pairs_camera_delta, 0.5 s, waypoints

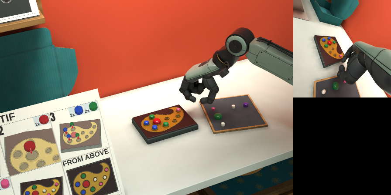R 170 16 1558, 6 85 52, -88 -21 44, 4, tips 22 40 129, 24 73 131, 8 53 84, -13 50 76. Camera 899, -7 -86 -51

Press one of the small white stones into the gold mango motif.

position x=+75 y=+34 z=-23 rotation rx=+0.0 ry=+2.1 rz=+0.7 thumb thumb_x=+0 thumb_y=+0 thumb_z=+0 index index_x=+0 index_y=+0 index_z=+0 middle middle_x=-1 middle_y=+0 middle_z=+5 ring ring_x=+0 ring_y=-1 ring_z=+3
